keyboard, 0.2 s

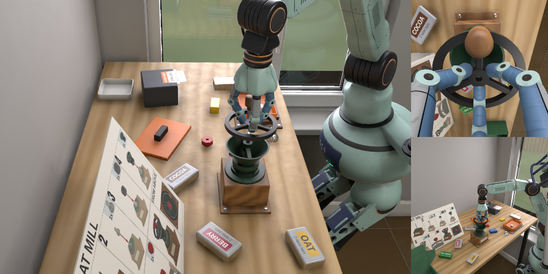R 119 573 841, 0 100 0, 87 0 -49, 22, tips 0 -19 147, 15 9 146, -18 10 146. Base. Camera 792, 2 59 81, 100 -3 0

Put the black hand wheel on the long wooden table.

> d20 r13 w19 e3 x15 thumb 0 2 -2 index -3 -2 -2 middle 2 -1 -2
